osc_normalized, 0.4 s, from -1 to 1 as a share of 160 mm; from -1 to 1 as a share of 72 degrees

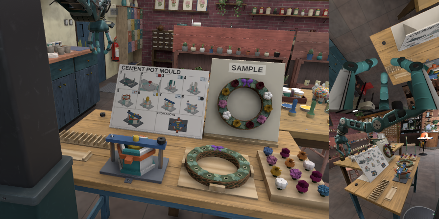R 715 149 350, 0 0 -100, -83 -56 0, 37, tips 0 -27 152, 23 13 152, -23 13 152. Base. Camera -411 -327 520, 92 12 -37, 14 -99 4

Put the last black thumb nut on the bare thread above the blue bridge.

[-0.001, 0.001, -0.134, 0.000, 0.000, 0.000, 0.49, 0.000, 0.000, 0.000, 0.000, 0.000, 0.000, 0.000, 0.000, 0.000, 0.000, 0.000, 0.000]
